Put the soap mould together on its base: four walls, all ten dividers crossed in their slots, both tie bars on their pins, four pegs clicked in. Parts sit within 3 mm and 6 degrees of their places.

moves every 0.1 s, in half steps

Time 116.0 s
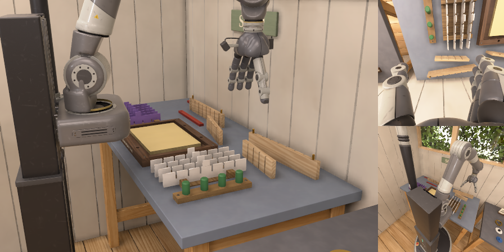C519 R545573550500600500472500596152t500408676i530590678m500590678r470590678e455464540

hold
B495500494
B483500480
R498498496 B471501467
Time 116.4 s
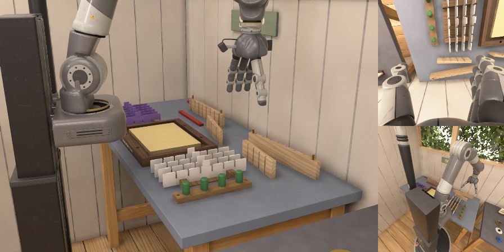C519 R543574546500600500475500597152t500408676i530590678m500590678r470590678e452464538

B469501464
B478501475
hold
R506504506
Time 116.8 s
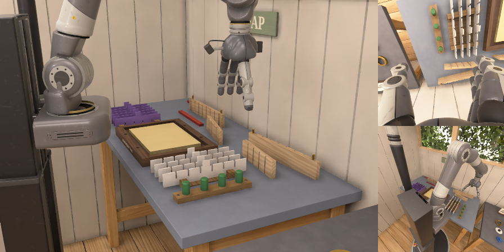C519 R533573532500600500482500598152t500408676i530590678m500590678r470590678e443464532

hold
hold
hold
hold
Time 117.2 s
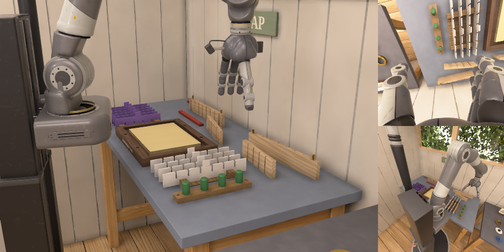C519 R534573533500600500482500598152t500408676i530590678m500590678r470590678e443464532

R503500502500502500500t500503500i500497500m500497500r500497500
R506500506500506500500t500511500i500489500m500489500r500489500
R511500513500510500500t500511500i500488500m500488500r500488500
R518500520502514501500t500510499i500489499m500489499r500489499
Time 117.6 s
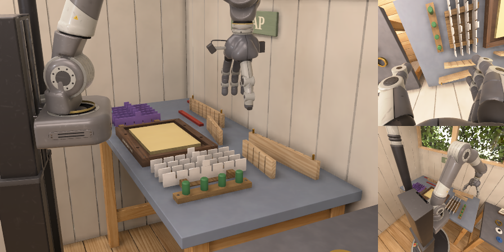C519 R536573535500600500488500599137t500418677i530579679m500579679r470579679e445464533

R526500527503518499500t500508499i500490499m500490499r500490499
R532500533503524499500t500507500i500489500m500489500r500489500
R537504540503530499500t500506500i500488500m500488500r500488500
R543510546503534499500t500507500i500488500m500488500r500488500
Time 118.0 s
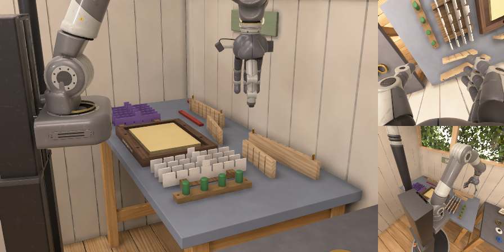C519 R543574543500600502509498600116t500426676i530565678m500565678r470565678e451467534

R545520550504536500500t500508500i500488500m500488500r500488500
R547530551505538499500t500509499i500488500m500488500r500488500
R548540552504538498500t500509499i500488500m500488500r500488500
R548548552504538498500t500510500i500488500m500488500r500488500
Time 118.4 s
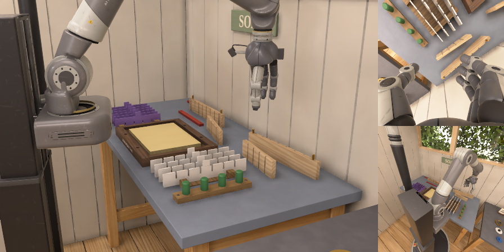C519 R554581555501600504537495593092t500435676i530551678m500551678r470551678e462472539

R547556553504538498500t500510500i500488500m500488500r500488500
R548562552502538497500t500511500i500488500m500488500r500488500
R548566552503538495500t500511500i500488500m500488500r500488500
R547566553503538495500t500510500i500488500m500488500r500488500
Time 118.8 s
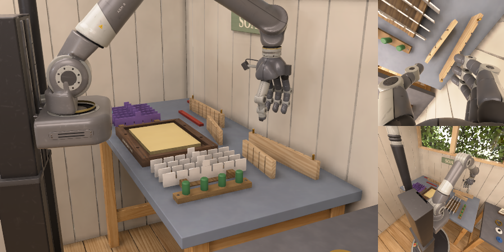C519 R563593565503600505560494580069t500446676i530538678m500538678r470538678e473481546

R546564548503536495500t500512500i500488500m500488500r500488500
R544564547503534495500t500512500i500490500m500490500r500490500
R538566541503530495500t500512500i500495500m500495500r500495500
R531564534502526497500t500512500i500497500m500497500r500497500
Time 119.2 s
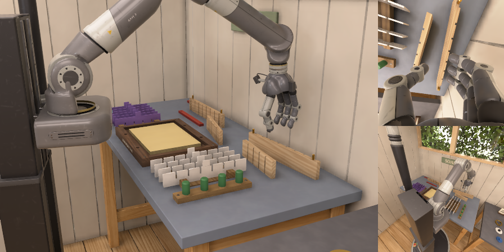C519 R574610577507600505580491559043t500460676i530526678m500526678r470526678e483493554

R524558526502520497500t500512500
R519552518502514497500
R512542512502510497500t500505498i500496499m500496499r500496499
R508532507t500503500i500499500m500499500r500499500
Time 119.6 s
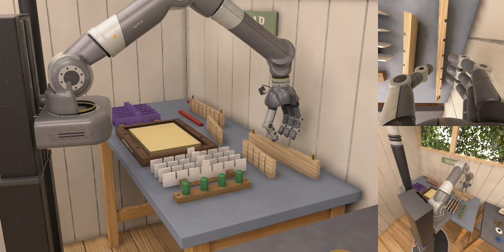C519 R578620581509599506586490550031t500470675i530524678m500524678r470524678e488501558

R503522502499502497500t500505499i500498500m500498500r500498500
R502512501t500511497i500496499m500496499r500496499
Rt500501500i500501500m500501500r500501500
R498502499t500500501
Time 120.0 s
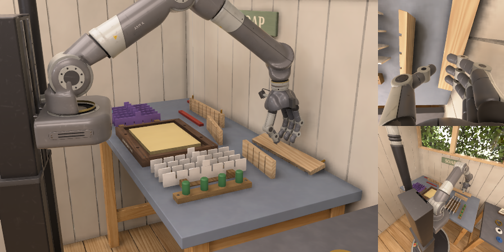C519 R578623581510599505586489549024t500475674i530522677m500522677r470522677e489502559

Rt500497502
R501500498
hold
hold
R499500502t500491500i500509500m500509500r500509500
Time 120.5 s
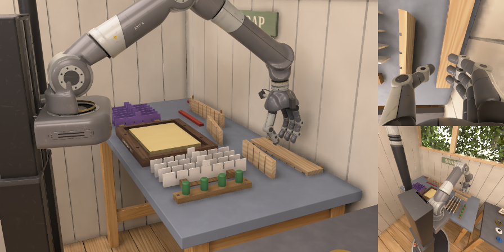C519 R578623581510599505586489549028t500473676i530524678m500524678r470524678e489502559

Rt500483500i500518500m500518500r500518500
R500498504500502500500t500476500i500522501m500522501r500522501
R500498504t500473500i500525501m500525501r500525501
R499500509499502502500t500471500i500528500m500528500r500528500
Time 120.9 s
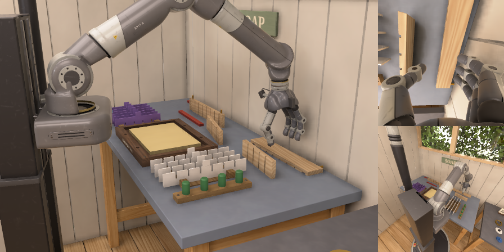C519 R578623582510599505587489549071t500452676i530546679m500546679r470546679e489502559

R498500511499504502500t500476499i500527499m500527499r500527499
R497500512501504503500t500483499
R498498515501504503500t500488499
R500498516499504502500t500493500
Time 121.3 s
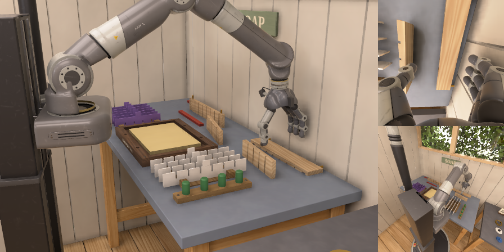C519 R577623584508600505588491546121t500428676i530572678m500572678r470572678e489504561

R499498518498506503500
R498500515498506503500
R499498513499504502500
R497498512499504502500
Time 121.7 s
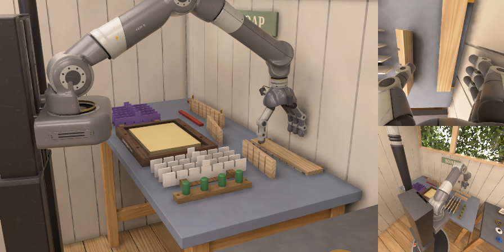C519 R577622588506600503590493542125t500424676i530573678m500573678r470573678e489505564

R498500511
R499500509500502500500
R500500507500502500500
R500498504500502500500
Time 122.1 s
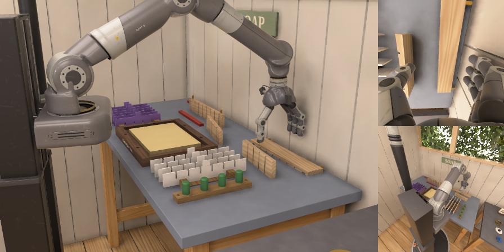C519 R577622590506600503591494540125t500424676i530573678m500573678r470572678e489506565

R500500504m500501500r500502500
Ri500501500
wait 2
R500502500499498502500m500502500
R498508499
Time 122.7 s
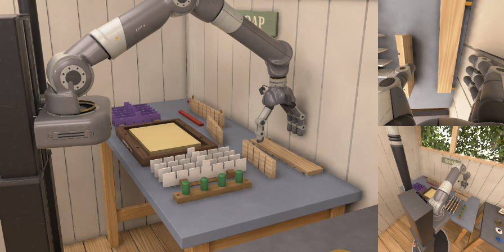C519 R577622590506600502591494540126t500424676i530573678m500573678r470573678e489506566

R497514501
R500520500
R500534500m500499500
R500550500r500499500
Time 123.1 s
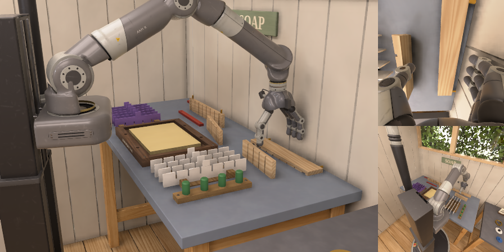C519 R576627590505600502591494541127t500424676i530573678m500574678r470574678e490509566

R500556500
R500552500
R499540497r500501500
R499524497
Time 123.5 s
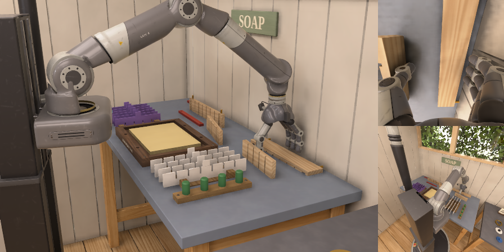C519 R576638590505600502591495541126t500424676i530573678m500573678r470573678e494515567

R500510500
hold
hold
hold
Rt500505500i500495500m500495500r500496500
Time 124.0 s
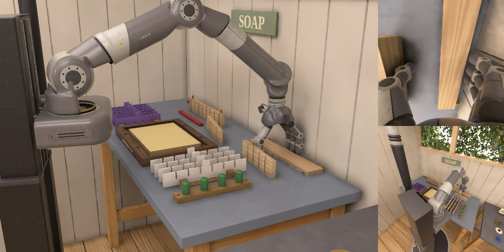C519 R576640590505600502591494541126t500424676i530573678m500573678r470574678e494516567

R500500500499500502500
Ri500495500m500495500r500496500
R501502498499500502500t500503500i500495500m500495500r500495500
R501504498499500502500i500500501m500501500
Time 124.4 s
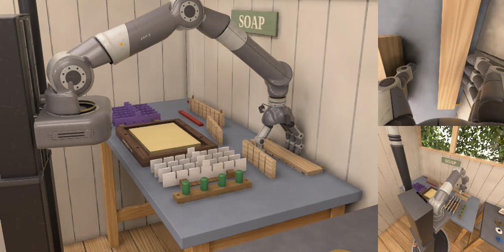C519 R577640590504600502591496541116t500429676i530568678m500568678r470569678e494516567

R500506500500500504500t500503500i500501500m500501500r500495500
R498506499t500503500r500501500
R500504500498500503500t500504500
Rr500501500
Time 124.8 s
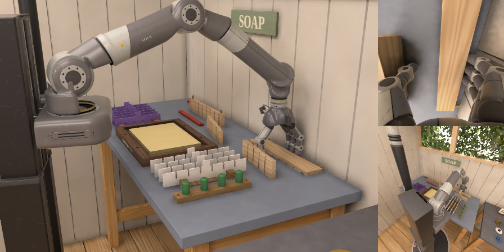C519 R577641590502600501591498541115t500431676i530570678m500570678r470569678e495519567

R500500500t500503500
hold
Rt500502500
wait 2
R500500500t500500501i500498500m500498500r500498500
Rt500507501i500494501m500494501r500494501
Rt500501500i500494500m500495500r500495500
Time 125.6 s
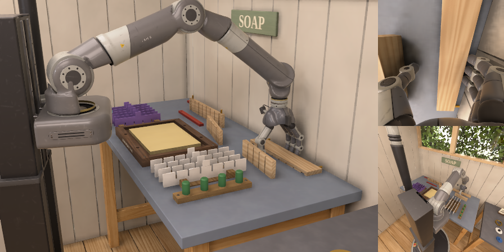C519 R577641590501600501591498541109t500435676i530568678m500568678r470567678e495519567

Ri500495500m500495500r500500499
Ri500496500m500496500r500502500
Rt500500499i500501500m500495500
Rt500501500i500501500m500500499
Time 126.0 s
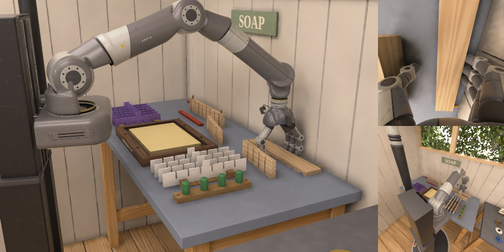C519 R577641590501600501591499541104t500436676i530564678m500563678r470567678e495519567

Rt500503500m500501500
Rt500503500
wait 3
Rt500501500
hold
Rt500504500i500496500m500496500r500497500
Rt500512500i500491500m500491500r500492500
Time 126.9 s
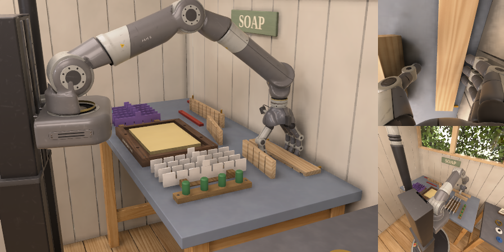C519 R577641590501600501591498541099t500441676i530563678m500563678r470566678e495519567

Rt500501500i500495500m500495500r500496500
Rt500498500i500501500m500501500r500496500
Rr500496500
Rt500498500
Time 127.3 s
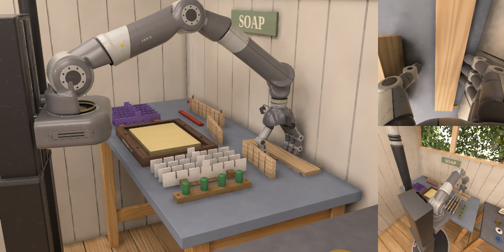C519 R577641590501600501591499541097t500441676i530562678m500562678r470560678e495519567

Rt500501500r500495500
Rt500503500r500495500
Rr500501500
hold
Rr500502500
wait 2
Rt500502500i500497500m500497500r500497500
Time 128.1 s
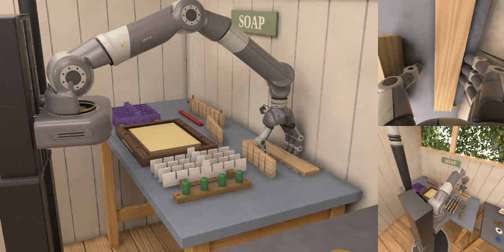C519 R577641590501600501591498541095t500444676i530562678m500562678r470560678e495519567

Rt500510500i500492500m500492500r500492500
Rt500501500i500495500m500495500r500495500
Ri500495500m500495500r500501500
Rt500503500i500495500m500495500
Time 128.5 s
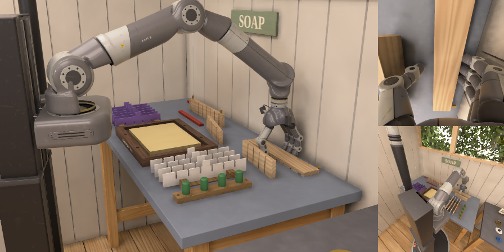C519 R577641590501600501591499541086t500447676i530557678m500557678r470556678e495519567

Rt500504500i500495500
Rt500504500i500501500m500501500
Rt500504500i500502500m500502500
Rt500505500
hold
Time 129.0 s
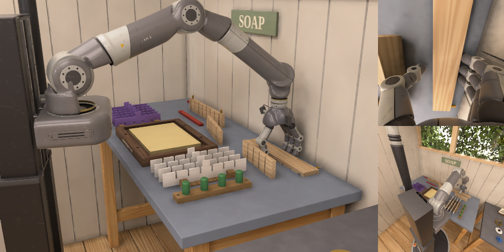C519 R577641590501600501591499541081t500451676i530556678m500555678r470558678e495519567

Rt500505500
Rt500505500
Rt500505500
Rt500505500
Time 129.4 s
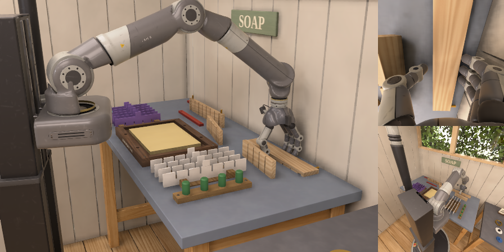C519 R577641590501600501591499541077t500456676i530556678m500556678r470558678e495519567

Rt500505500
Rt500505500
Rt500505500
Rt500505500
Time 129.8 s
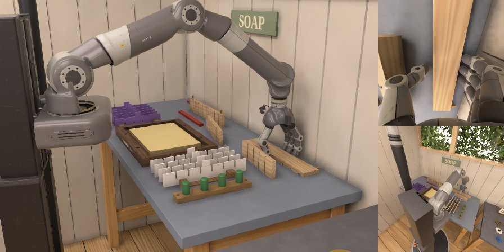C519 R577641590501600501591499541072t500461676i530556678m500556678r470558678e495519567

Rt500505500
Rt500506500
Rt500506500
Rt500506500
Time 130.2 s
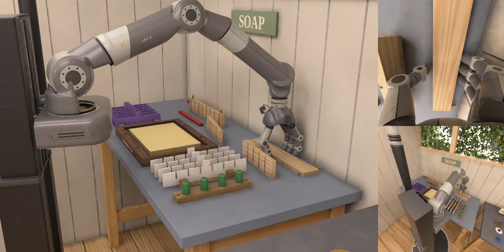C519 R577641590501600501591499541066t500466676i530556678m500556678r470558678e495519567

Rt500506500
Rt500506500
Rt500503499i500498500m500499500r500499500
Rt500511496i500494500m500494500r500494500
Rt500518494i500489500m500489500r500490500
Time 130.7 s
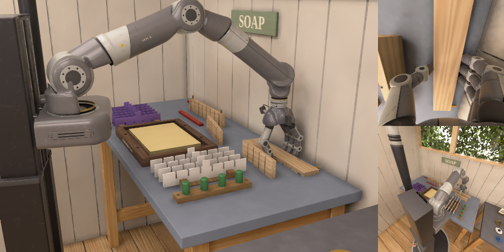C519 R576641590501600501591499541062t500470676i530555678m500555678r470558678e495519567

Rt500520492i500488499m500488499r500489499
Rt500519493r500491500
Rt500521492i500487499m500486499r500490499
hold
Rt500520493
hold
R500498500
R500492500
R498486499
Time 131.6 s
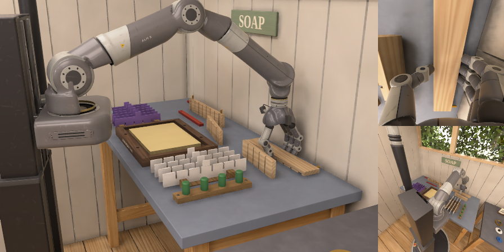C519 R577641590501600501591499541058t500472675i530554678m500554678r470554678e495519567

R495478497
R493472496
R492466498
R490462497
